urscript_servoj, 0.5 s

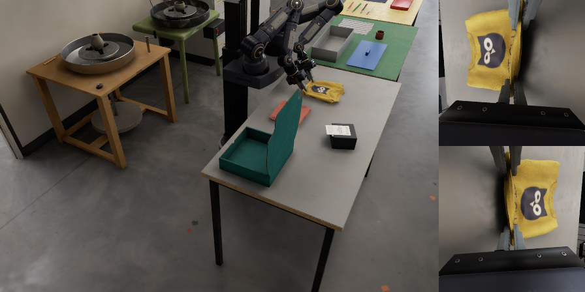R joints -67 77 -51 144 -23 -53 -26, 361 -85 30, 55 19 -81, 82 3 57, 7. L joints 0 63 29 138 -140 65 55, 363 32 30, 56 -16 -81, -82 -2 -57, 7. Torso joints 533. Base. Camera 956 -1960 1221, -42 64 -65, 85 52 -4
servoj([-1.1661, 1.3498, -0.8975, 2.5084, -0.4009, -0.9183, -0.4469]) # right
rq_move(239) # right
servoj([0.0051, 1.1065, 0.5103, 2.4145, -2.4348, 1.1334, 0.9518]) # left
rq_move(239) # left
set_torso([0.533])
set_base([0.000, 0.000, 0.0000])

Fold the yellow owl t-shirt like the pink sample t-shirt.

servoj([-1.1735, 1.3268, -0.8991, 2.5181, -0.4184, -0.9000, -0.4424]) # right
rq_move(167) # right
servoj([0.0059, 1.0899, 0.5227, 2.4261, -2.4114, 1.1187, 0.9486]) # left
rq_move(167) # left
